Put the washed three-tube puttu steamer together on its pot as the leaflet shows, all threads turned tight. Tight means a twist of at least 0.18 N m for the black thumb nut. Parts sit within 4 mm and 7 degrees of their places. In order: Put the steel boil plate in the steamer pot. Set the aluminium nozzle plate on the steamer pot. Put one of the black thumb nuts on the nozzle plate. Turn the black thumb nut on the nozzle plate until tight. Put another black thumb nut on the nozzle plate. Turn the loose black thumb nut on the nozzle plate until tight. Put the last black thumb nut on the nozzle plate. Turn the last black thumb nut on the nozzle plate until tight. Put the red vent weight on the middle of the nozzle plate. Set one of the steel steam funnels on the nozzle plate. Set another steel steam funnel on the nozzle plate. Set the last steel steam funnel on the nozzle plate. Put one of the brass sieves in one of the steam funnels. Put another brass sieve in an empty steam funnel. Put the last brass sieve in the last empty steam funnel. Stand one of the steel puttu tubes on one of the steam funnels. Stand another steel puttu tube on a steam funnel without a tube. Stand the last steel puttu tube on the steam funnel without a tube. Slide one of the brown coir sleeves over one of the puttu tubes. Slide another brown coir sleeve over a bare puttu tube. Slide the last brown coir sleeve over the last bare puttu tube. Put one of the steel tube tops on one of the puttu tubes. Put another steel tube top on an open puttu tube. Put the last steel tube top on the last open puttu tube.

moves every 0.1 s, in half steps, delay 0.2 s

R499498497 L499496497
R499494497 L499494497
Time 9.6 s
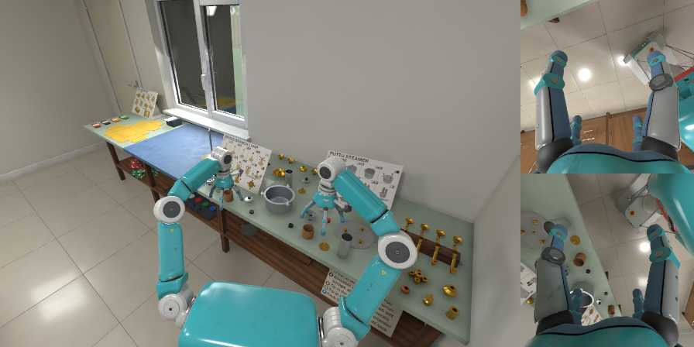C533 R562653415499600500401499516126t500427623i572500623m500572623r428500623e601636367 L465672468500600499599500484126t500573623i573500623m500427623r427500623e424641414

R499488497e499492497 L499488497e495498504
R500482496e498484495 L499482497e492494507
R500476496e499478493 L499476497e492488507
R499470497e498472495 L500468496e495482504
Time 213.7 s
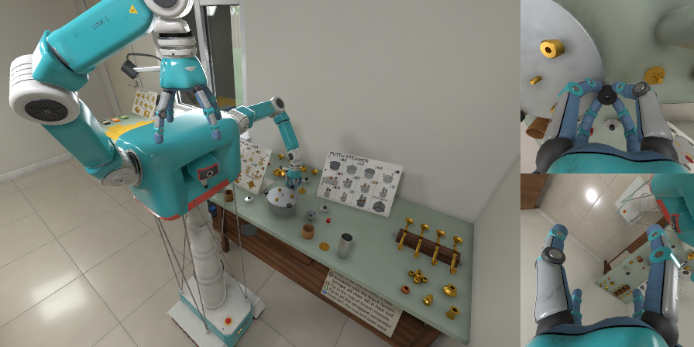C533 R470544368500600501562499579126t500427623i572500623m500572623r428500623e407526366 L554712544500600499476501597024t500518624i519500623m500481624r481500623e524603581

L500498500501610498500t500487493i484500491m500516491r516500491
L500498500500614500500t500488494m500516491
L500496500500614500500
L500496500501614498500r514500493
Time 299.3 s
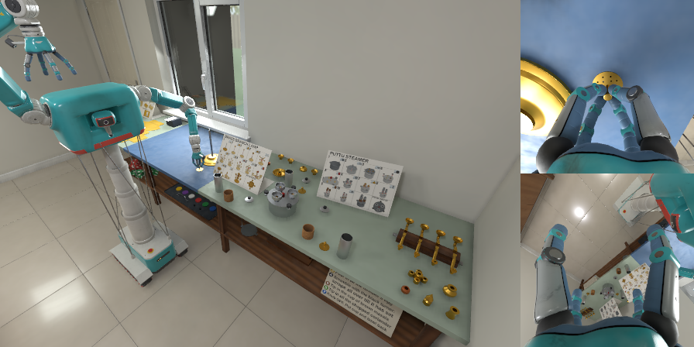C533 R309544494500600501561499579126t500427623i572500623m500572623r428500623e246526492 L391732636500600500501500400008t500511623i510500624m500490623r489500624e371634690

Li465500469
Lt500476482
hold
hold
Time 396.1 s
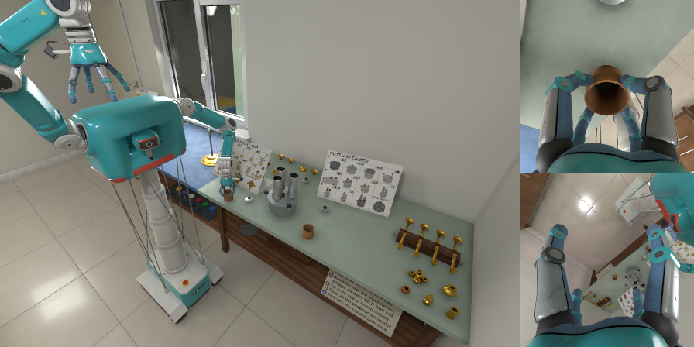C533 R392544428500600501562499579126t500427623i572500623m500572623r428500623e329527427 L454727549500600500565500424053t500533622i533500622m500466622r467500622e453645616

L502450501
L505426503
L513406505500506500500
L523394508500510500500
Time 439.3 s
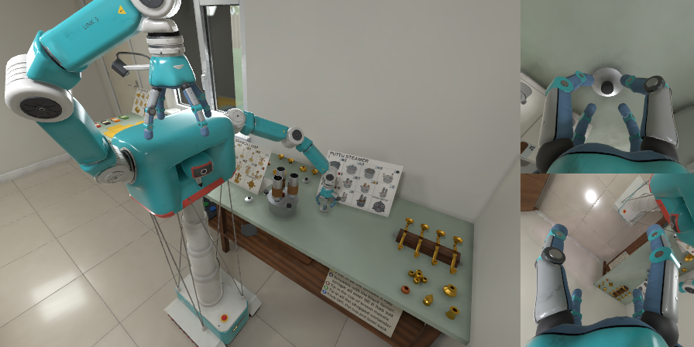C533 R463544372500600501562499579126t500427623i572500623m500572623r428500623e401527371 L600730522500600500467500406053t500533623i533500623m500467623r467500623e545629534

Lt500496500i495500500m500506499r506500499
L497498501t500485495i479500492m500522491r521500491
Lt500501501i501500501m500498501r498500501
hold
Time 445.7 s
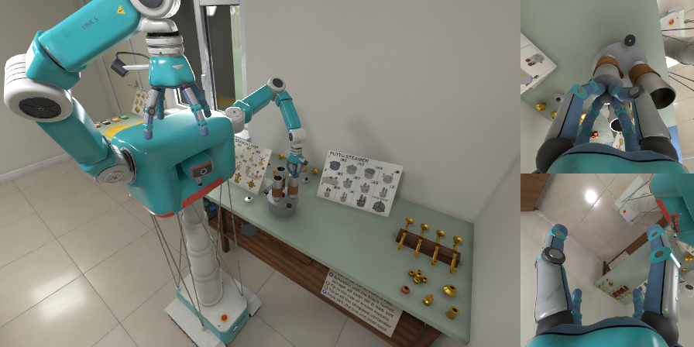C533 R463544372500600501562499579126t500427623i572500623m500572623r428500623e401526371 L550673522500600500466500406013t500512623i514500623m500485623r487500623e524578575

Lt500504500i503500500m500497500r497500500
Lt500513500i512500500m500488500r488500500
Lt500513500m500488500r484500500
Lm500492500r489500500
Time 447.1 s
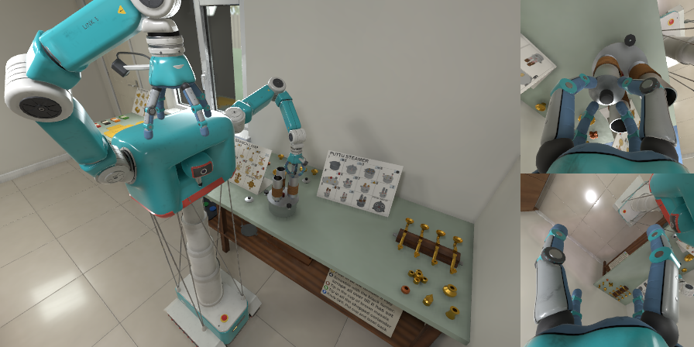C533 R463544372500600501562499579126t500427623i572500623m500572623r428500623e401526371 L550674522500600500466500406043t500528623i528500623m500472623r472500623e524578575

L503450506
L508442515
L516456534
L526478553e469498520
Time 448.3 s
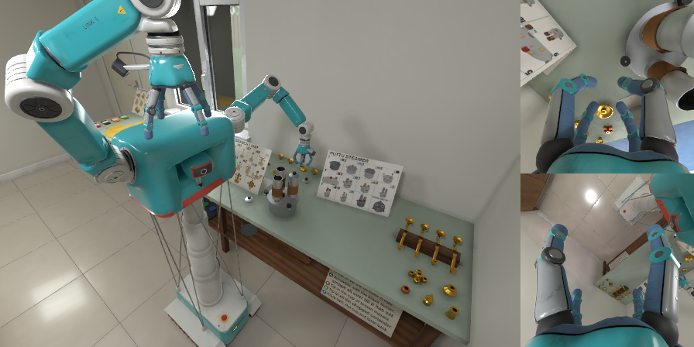C533 R463543372500600501562499579126t500427623i572500623m500572623r428500623e401527371 L566678552499600499467499406043t500528623i528500623m500472623r472500623e517576580

L506560514
L502540505
L499518502
hold
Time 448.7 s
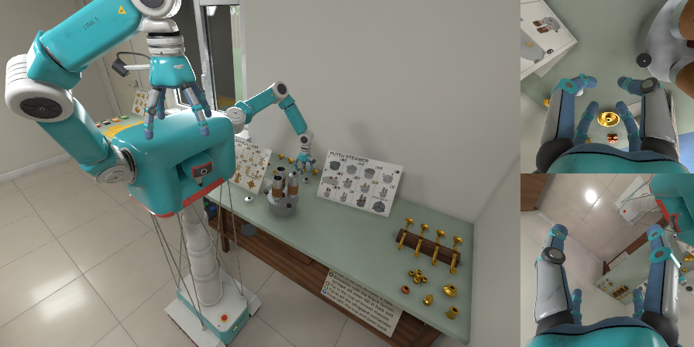C533 R463544372500600501562499579126t500427623i572500623m500572623r428500623e401527371 L569693558500600500467499406043t500528623i528500623m500472623r472500623e527582575

hold
hold
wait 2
R499502502 L499502502
R499516502e496512507 L499516502e497522505
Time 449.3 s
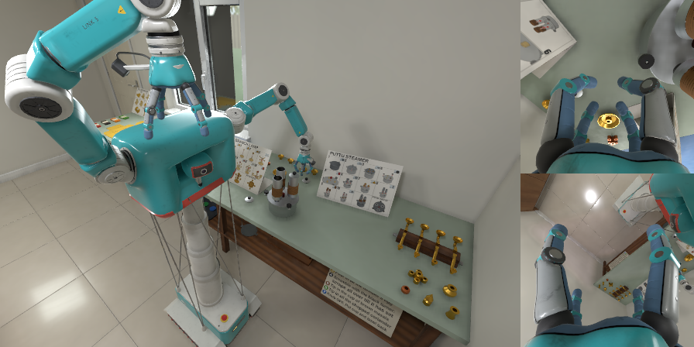C533 R463544372500600501562499579126t500427623i572500623m500572623r428500623e401527371 L569695558500600500467500406043t500528623i528500623m500472623r472500623e528583574

R498532499e496530507 L500532500e493544510
R499542502e497542501 L498544504e493554510
R499544502e497542496 L499546502e496552507
R497542501e497542496 L498542499e497550505
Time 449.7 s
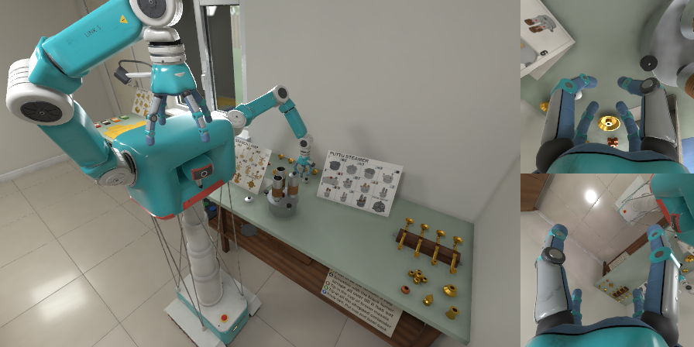C533 R463548372500600501562499579126t500427623i572500623m500572623r428500623e400530371 L569699558500600500467500406043t500528623i528500623m500472623r472500623e528588575

R497532501e502540501 L500530500e494542508
R499514502e504528505 L500514500e492528507
Le495510504
hold
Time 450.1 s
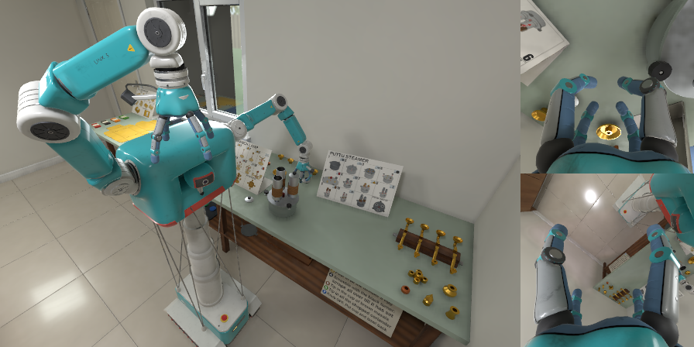C533 R463557372500600501562499579126t500427623i572500623m500572623r428500623e400539371 L569709558500600500467500406043t500528623i528500623m500472623r472500623e526599576

R498500499
hold
L499500502
L501500510
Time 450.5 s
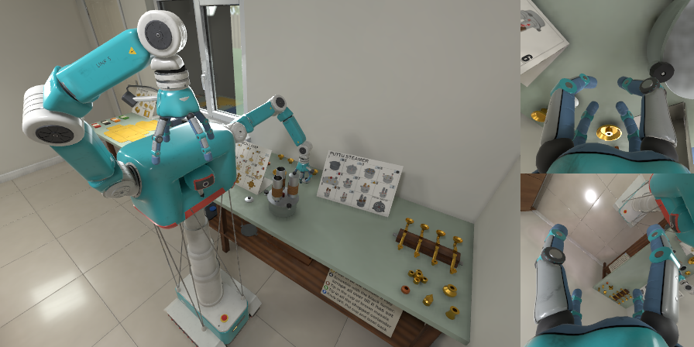C533 R463558372500600501561499579126t500427623i572500623m500572623r428500623e401540371 L569709558500600500467500406043t500528623i528500623m500472623r472500623e526600577

L507502522
L517504541500504500500
L523506558502506501500
L531510578503512499500
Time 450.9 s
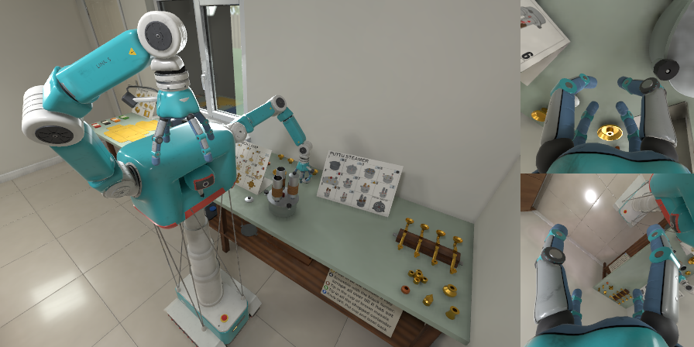C533 R463558372500600501562499579126t500427623i572500623m500572623r428500623e401540371 L569709560500600500467500406043t500528623i528500623m500472623r472500623e526600577

L537516595501516498500
L540520599500516500500
L537524595502516501500
L529528577502512501500
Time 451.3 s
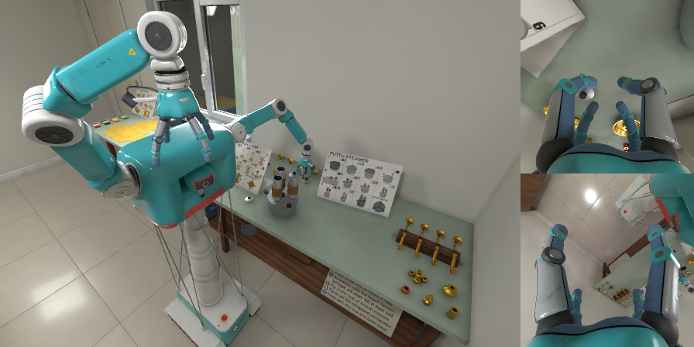C533 R463558372500600501562499579126t500427623i572500623m500572623r428500623e401540371 L576712576500600500459500409043t500528623i528500623m500472623r472500623e527606577

L522528557501506498500
L514522537501504498500
L507516520
L501510510
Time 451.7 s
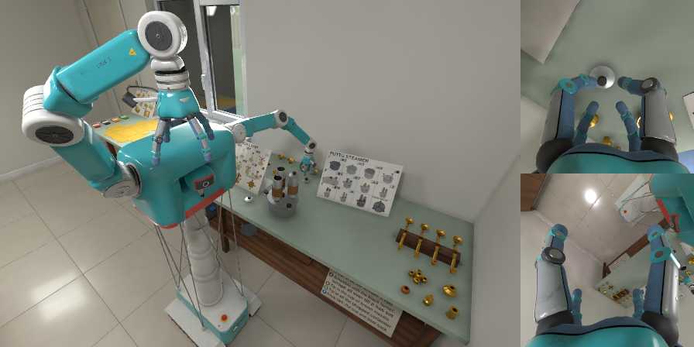C533 R463558372500600501562499579126t500427623i572500623m500572623r428500623e401540371 L583719593500600500452500412043t500528623i528500623m500472623r472500623e529620575

L500504504
hold
hold
L501508498
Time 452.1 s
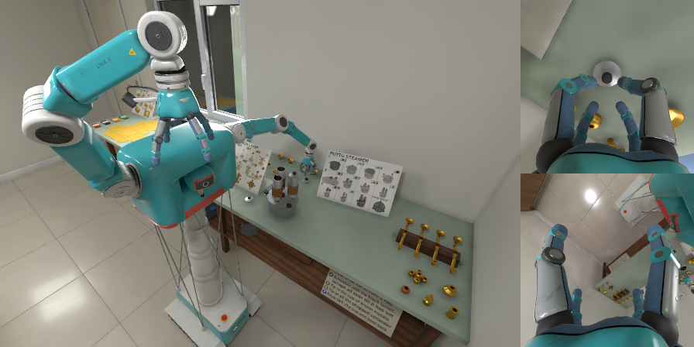C533 R463558372500600501562499579126t500427623i572500623m500572623r428500623e401540371 L584722596500600500451500413043t500528623i528500623m500472623r472500623e529626574

L502518496
L500530496500498500500
L499538497
L498540499
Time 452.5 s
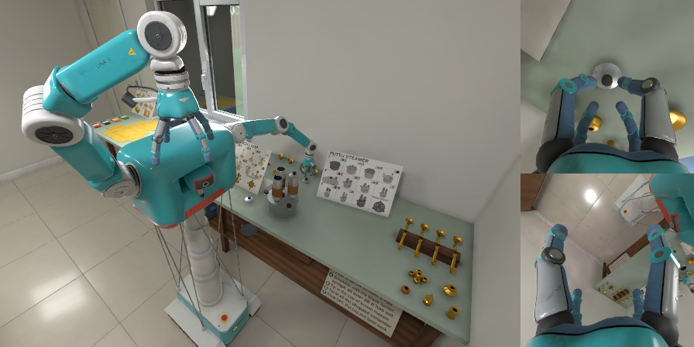C533 R463558372500600501562499579126t500427623i572500623m500572623r428500623e401540371 L585724595500600500451500413043t500528623i528500623m500472623r472500623e530628573

L499536502
L499522502
hold
hold
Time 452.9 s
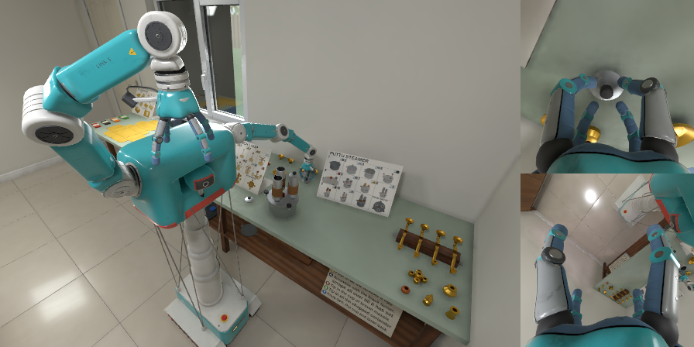C533 R463558372500600501562499579126t500427623i572500623m500572623r428500623e401540371 L585732595500600500451500413043t500528623i528500623m500472623r472500623e530639569

hold
L500498500t500494500i495500500m500505500r504500500
L501500498
Lt500494500i495500500m500505500r504500500
L500498500t500494500i495500500m500506500r505500500
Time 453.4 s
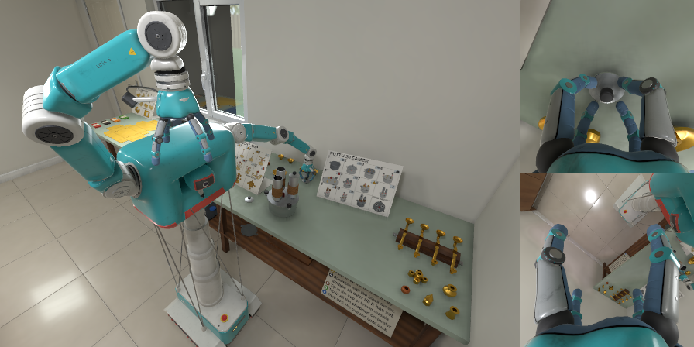C533 R463558372500600501562499579126t500427623i572500623m500572623r428500623e401540371 L585734595500600500451500413041t500527623i527500623m500472623r473500623e530640568

Lt500494500i495500500m500505500
Lt500494500i495500500m500506500r505500500
Lt500494500i495500500m500506500r505500500
Lt500494500i495500500m500506500r505500500
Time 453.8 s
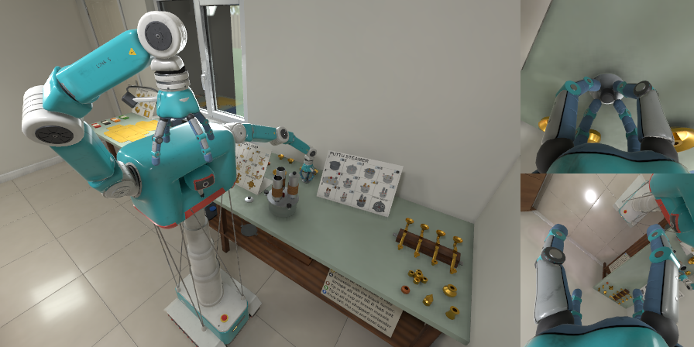C533 R463558372500600501562499579126t500427623i572500623m500572623r428500623e401540371 L585734595500600500451500413027t500519623i521500623m500479623r478500623e531641568

Lt500494500i494500500m500506500r505500500
Lt500499499i494500500m500501499r505500500
Li498500500r505500500
L500496500t500498499i497500499m500504499r501500500
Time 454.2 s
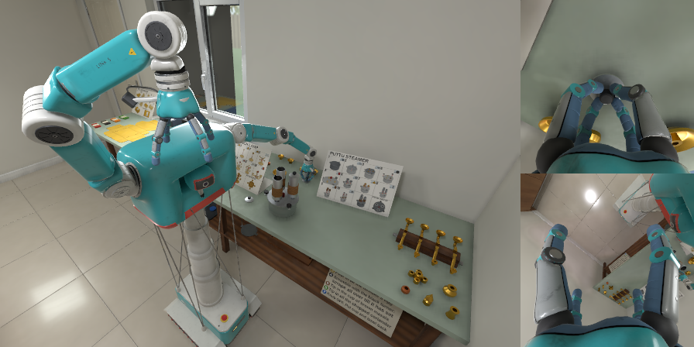C533 R463558372500600501562499579126t500427623i572500623m500572623r428500623e401540371 L585734595500600500451500413017t500514624i516500624m500483624r483500623e531641568

L500488500t500486494i483500491m500519491r515500492
L500476500t500477487i471500480m500531481r527500481
L499462502i471500480m500530480r527500481
L497454501i473500481
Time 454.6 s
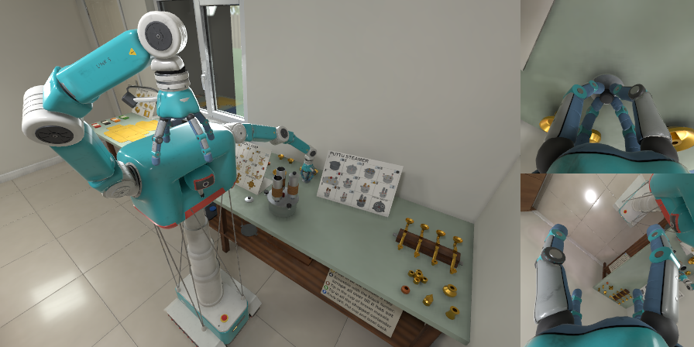C533 R463558372500600501562499579126t500427623i572500623m500572623r428500623e401540371 L585733594500600500451500413015t500513624i514500624m500484624r485500624e531639568

L498458499
L500470500
L500484500
L500492500
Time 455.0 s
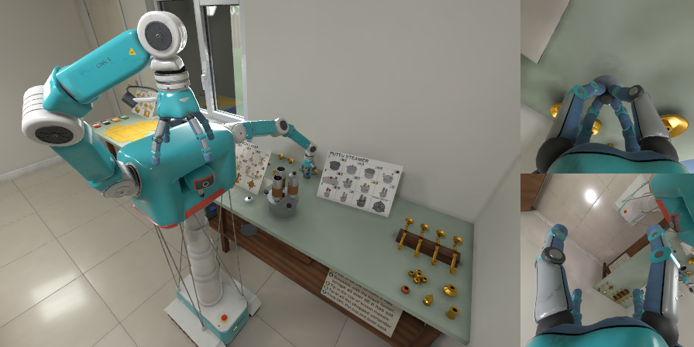C533 R463558372500600501562499579126t500427623i572500623m500572623r428500623e401540371 L585725595500600500451500413013t500511623i513500623m500485624r486500622e530629573

hold
hold
hold
hold
L500498500
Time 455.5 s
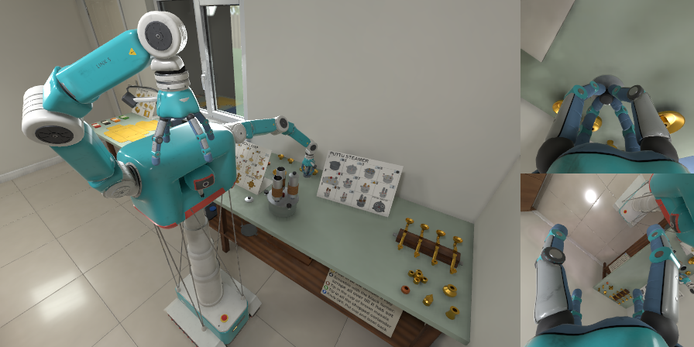C533 R463558372500600501562499579126t500427623i572500623m500572623r428500623e401540371 L585723595500600500451500413013t500511623i513500623m500485624r486500622e530627573

hold
L500498500
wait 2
R497494501 L500494500
R497484501e499486502 L500484500e499488502
R499468502e499470502 L500470500e495476504
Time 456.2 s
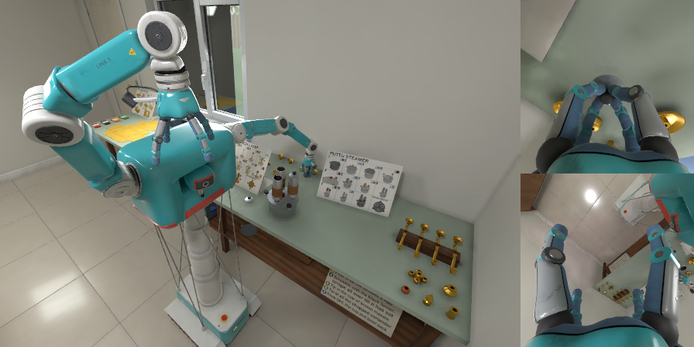C533 R463558372500600501562499579126t500427623i572500623m500572623r428500623e401540371 L585723595500600500451500413013t500511623i513500623m500485624r486500622e530627573

R499456502e502460501 L497456501e493464505
R497448501e505458503 L497448501e494454508
R498452499e504460502 L499450502e494458506
R500456500e501460503 L499454502e495462504
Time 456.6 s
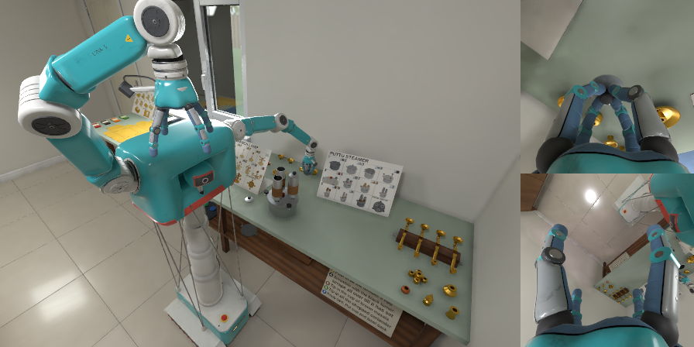C533 R463552372500600501562499579126t500427623i572500623m500572623r428500623e401535372 L585717594500600500451500413013t500511623i513500623m500485624r486500622e529622574

R499458502e500460500 L497458501e496464503
R499458502e499460497 L500458500e497464501
R497458501e499460497 L498458499e497464501
R498456499e499458502 L498456499e496462503
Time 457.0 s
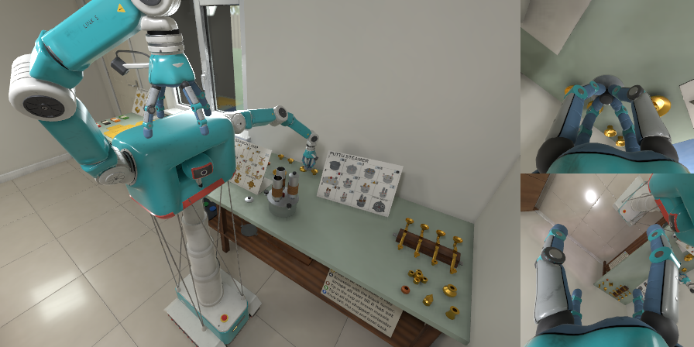C533 R463542372500600501562499579126t500427623i572500623m500572623r428500623e401526372 L585707595500600500451500413013t500511623i513500623m500485624r486500622e528613575

R499458502e500460500 L500458500e497464501
R499460502e499462497 L499460502e497466501
R500468500e496462495 L499468502e498474499
R498480499e493470496 L499480502e499486497
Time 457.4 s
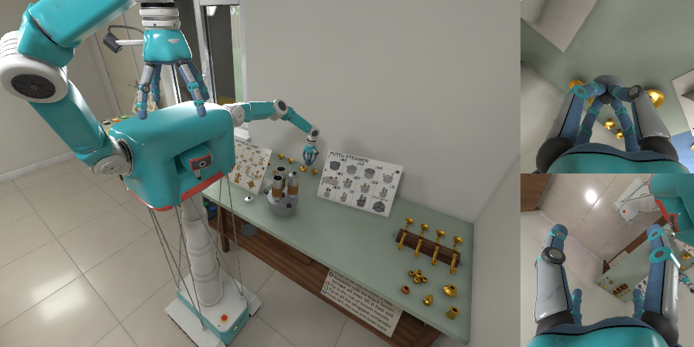C533 R463533372500600501562499579126t500427623i572500623m500572623r428500623e402517372 L585698594500600500451500413013t500511623i513500623m500485624r486500622e527604576

R497492501e495488497 Le498498499
L498498499t500481488i473499481m500530480r526499482
Li473499481r526499482
Li473499481r526499482
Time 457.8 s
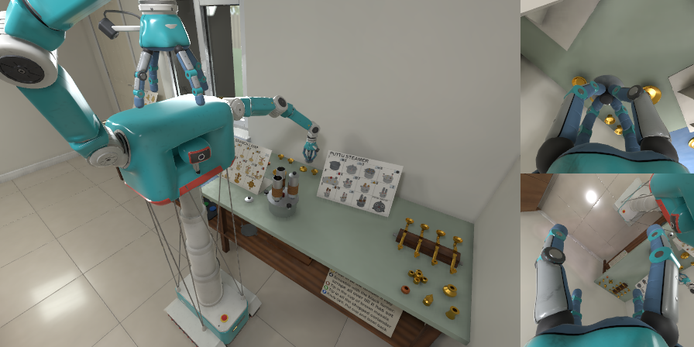C533 R463529372500600501561499579126t500427623i572500623m500572623r428500623e400511372 L585694595500600500451500413013t500511623i513500623m500485624r486500622e527601575

Li473499481r526499482
Li473499481r526499482 B497500500
Li473499481r526499482 B490500500
Li473499481r526499482 B480500501
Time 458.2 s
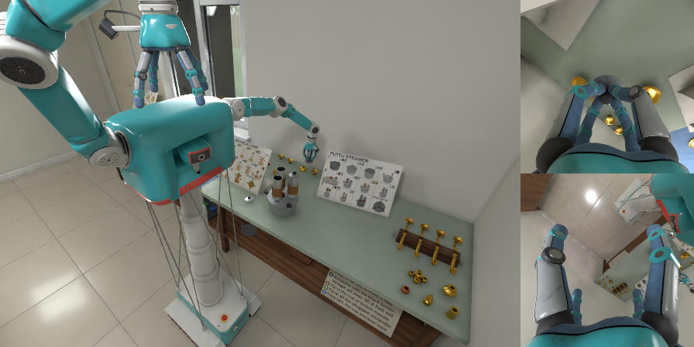C533 R463529372500600501562499579126t500427623i572500623m500572623r428500623e401511372 L585694595500600500451500413013t500512623i513500623m500485624r486500622e527601576

Li473498481r526498482 B469500501
Li473498481r526498482 B460500502
Li473498481r526498482 B451500502
R496496503 Li473498481r526498482 B444500503
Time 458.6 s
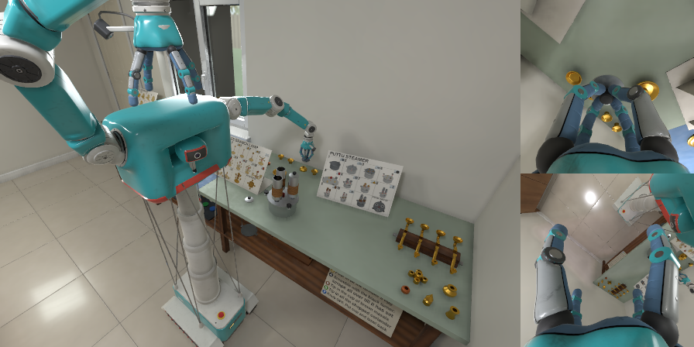C533 R457529377500600501562499579126t500427623i572500623m500572623r428500623e394511377 L579694600500600500451500413013t500512623i513500623m500485624r486500622e520601581

Li473498481r526498482 B439500503
Li473498481r526498482 B436500503
Li473498481r526498482 B434500503
Li473498481r526498482 B434500504
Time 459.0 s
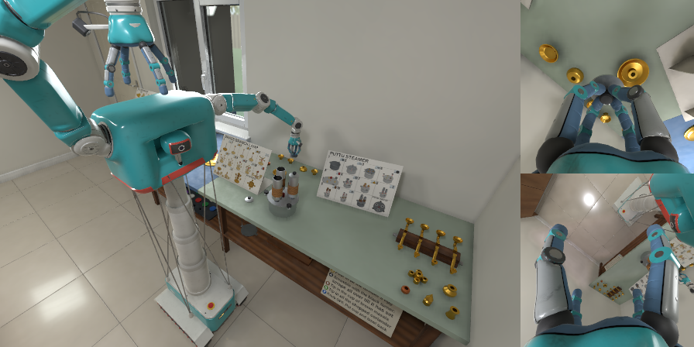C533 R438529392500600501561499579126t500427623i572500623m500572623r428500623e375511392 L559694615500600500452500412013t500512623i513500623m500485624r486500622e501601596

Li473498481r526498482 B437500504
Li473498481r526498482 B442500503
Li473498481r526498482 B448500503
Li473498481r526498482 B456500503
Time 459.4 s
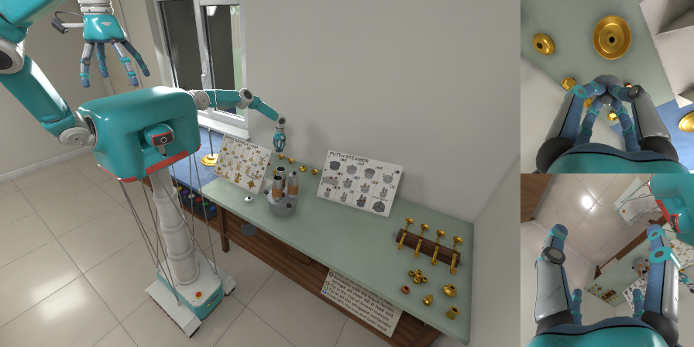C533 R416528410500600501561499579126t500427623i572500623m500572623r428500623e353511409 L536694634500600500452500412013t500512623i513500623m500485624r486500622e478601614

Li473498481r526498482 B465500502
Li473498481r526498482 B476500502
Li473498481m499530479r526498482 B487500502
Li473498481r526498482
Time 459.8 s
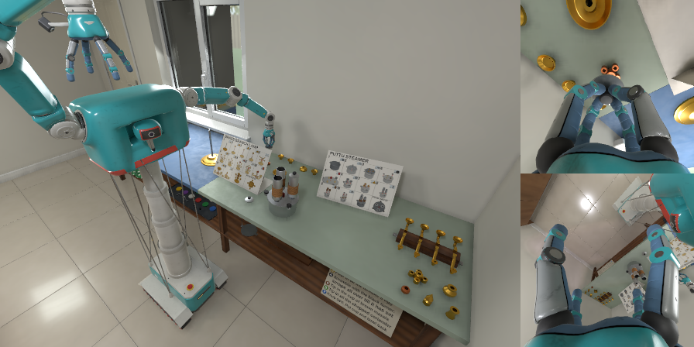C533 R400528422501600501561499580126t500427623i572500623m500572623r428500623e338511421 L519694646500600500452500412013t500512623i513500623m500485624r486500622e462601626

Li473498481r526498482
Li473498481m499530480r526498482
Li473498481m499530480r526498482
Li473498481m499530480r526498482
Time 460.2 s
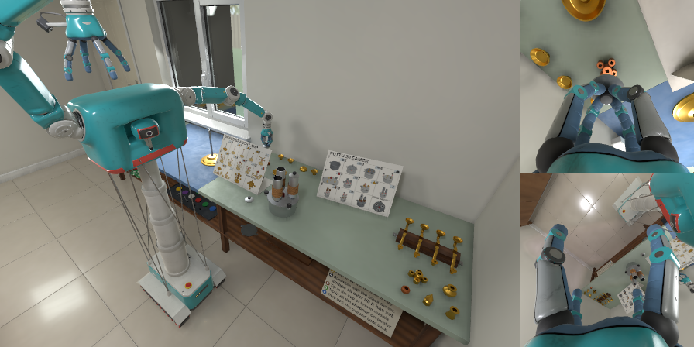C533 R399529424500600501560499580126t500427623i572500623m500572623r428500623e336511423 L517694648500600500453500412013t500512623i513500623m500485624r486500622e459601628

Li473498481m499530480r526498482
Li473498481m499530480r526498482
Li473498481m499530480r526498482
Li473498481m499530480r526498482
